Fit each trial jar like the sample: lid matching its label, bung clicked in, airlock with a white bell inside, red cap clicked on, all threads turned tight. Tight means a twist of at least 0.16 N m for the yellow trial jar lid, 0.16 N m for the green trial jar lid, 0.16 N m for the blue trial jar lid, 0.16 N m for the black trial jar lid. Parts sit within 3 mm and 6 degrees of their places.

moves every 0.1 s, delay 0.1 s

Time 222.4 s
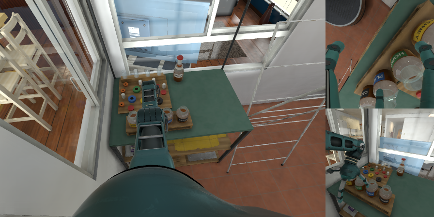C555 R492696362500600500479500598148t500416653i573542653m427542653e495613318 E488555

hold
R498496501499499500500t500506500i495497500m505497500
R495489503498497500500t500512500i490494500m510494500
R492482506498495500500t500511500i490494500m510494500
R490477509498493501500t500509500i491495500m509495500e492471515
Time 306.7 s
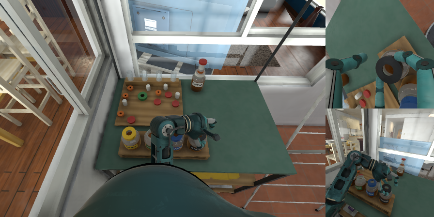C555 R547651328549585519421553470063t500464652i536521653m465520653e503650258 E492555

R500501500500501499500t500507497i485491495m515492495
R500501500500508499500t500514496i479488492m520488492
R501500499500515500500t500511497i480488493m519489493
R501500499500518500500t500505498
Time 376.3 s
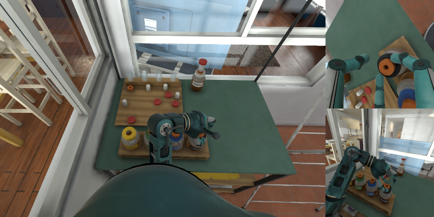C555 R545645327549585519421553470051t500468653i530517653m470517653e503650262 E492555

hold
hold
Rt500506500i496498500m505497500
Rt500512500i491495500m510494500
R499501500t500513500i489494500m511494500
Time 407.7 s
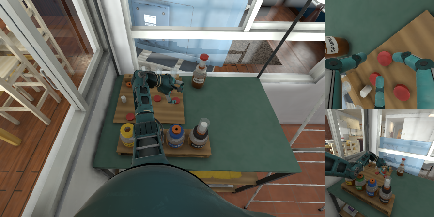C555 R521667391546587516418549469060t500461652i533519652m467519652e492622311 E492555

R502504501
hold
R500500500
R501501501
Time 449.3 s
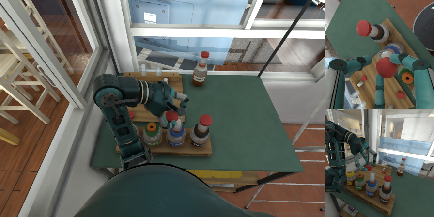C555 R517614327547587514417549475044t500473651i528516652m472516652e484634295 E492555

R513508502
R505509500
R500510500500500500500
R499510500
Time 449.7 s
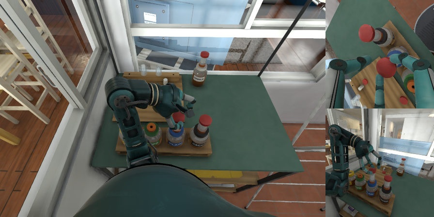C555 R521618328547587514416549475044t500473651i528516652m472516652e487637292 E492555

R500509500
hold
hold
R500500500
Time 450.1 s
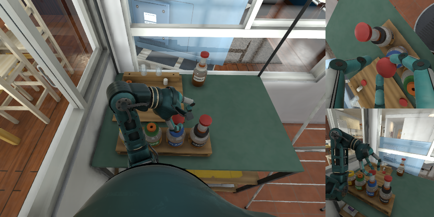C555 R521620328547587514416549475044t500473651i528516652m472516652e488638290 E492555

hold
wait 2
R500501500
Rt500497501i496498499m504498499
Rt500493502i501500500m499501500
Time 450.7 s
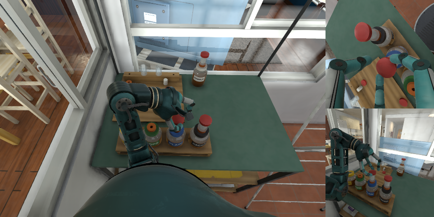C555 R521620328547587514416549475045t500473651i528516652m472516652e488639290 E492555

Rt500490501i504502500m496502500
Rt500493501m496502500
Ri503502500m496502500
Rm498501500
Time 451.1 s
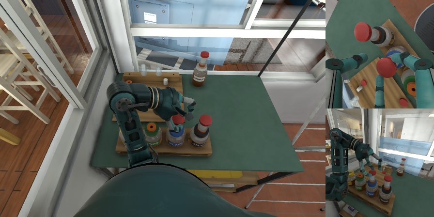C555 R521620328547587514416549475057t500463652i532518652m468519652e488639290 E492555

R500499500
R500493500
R500487500
R500490500
hold
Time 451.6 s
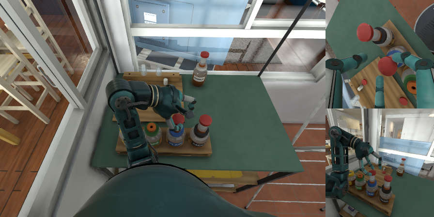C555 R521617328547587514416549475058t500463652i533519652m467519652e487636293 E492555

hold
hold
Rt500506500i496498500m505497500
Rt500511500i491495500m510494500
R499501500t500512500i490494500m510494500
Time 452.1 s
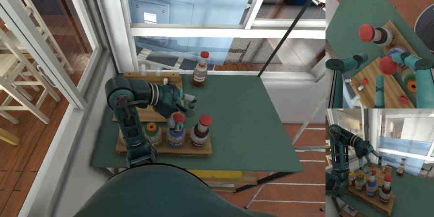C555 R521617328547587514416549475049t500469653i529517652m471517653e487636293 E492555

Rt500511500i490494500m510494500
R499501499t500505500i495497500m505497500
Rt500503500i496498500m505497500
R500501500i499500500m502499500
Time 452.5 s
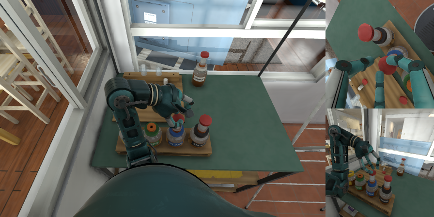C555 R520617327547587514416549475029t500478653i521512652m480511653e487637292 E492555

R500502500t500505498i495497498m505497497
R499502500t500501500i499499500m501500500
Rt500502499i498499499m503499499
R499501500t500503499i496498498m505497498
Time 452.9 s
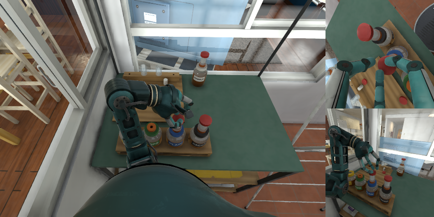C555 R520618327547587514416549475023t500481652i518510651m483510652e487637292 E492555

R499502500t500498501i500500501m499501501
R500505500
R500508500t500497501
R500510499
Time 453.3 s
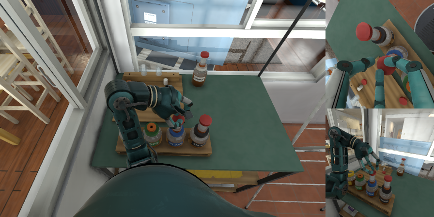C555 R520619328547587514417549475022t500479653i517510651m484509651e487638291 E492555

R500514500
Rm496502502
Ri506503504m494504504
R501505502i508505505m491505505
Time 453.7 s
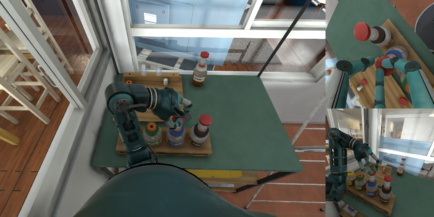C555 R520620328547587515417549475015t500479652i512507648m488507649e488639290 E492555

R501499501i510506506m490506506
R501493501i512507506m488507506
R501490501i512507505m488507505
R501492500i508505503
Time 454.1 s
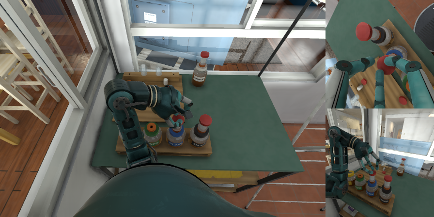C555 R520617327547587514416549475031t500479652i522512654m478513654e486637292 E492555

Ri498499499m502499499
Ri495497498m505497498
Rm506497497
Rt500497500i499500498m501500498
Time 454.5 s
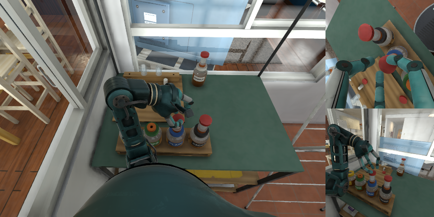C555 R520616327547587514416549475028t500479652i520511653m480511653e486636293 E492555

R500496500t500491500i506503499m494503499
R499491502t500488500i510505499m490506500
R493485512500497500500i508505500
R487482525500494500500
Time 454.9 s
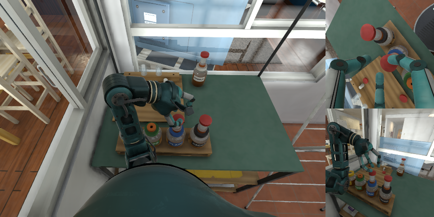C555 R519612330546587515417549473046t500468652i527516652m473516652e485633297 E492555

R482488536500489499500
R478496542501485498500
R475502544502483498500
R474506545502482499500
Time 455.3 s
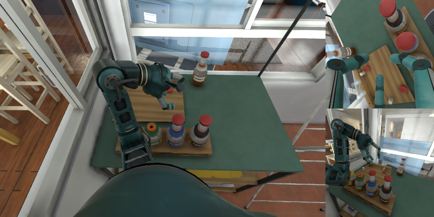C555 R509610347545586524425551458050t500467652i529516652m471517652e481629301 E492555

R474510544502481499500
R474513543502481499500
R474515542502482499500
R473517541502482499500
